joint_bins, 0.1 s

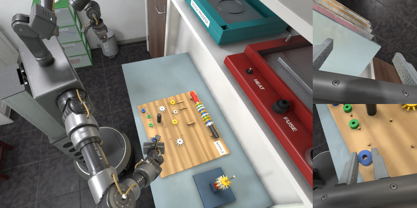R joints 53 97 -97 121 -11 17 -131, 343 -407 60, 41 65 -64, 85 -53 0, 25. L joints 150 28 -119 137 -53 37 -162, 350 189 334, 0 0 -100, 0 100 0, 110. Torso joints 769. Base. Camera 144 -731 1017, 30 46 -83, 84 -54 1

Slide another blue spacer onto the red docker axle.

133 136 132 127 126 129 139 0 128 128 128 128 128 128 128 255 128 128 128 128
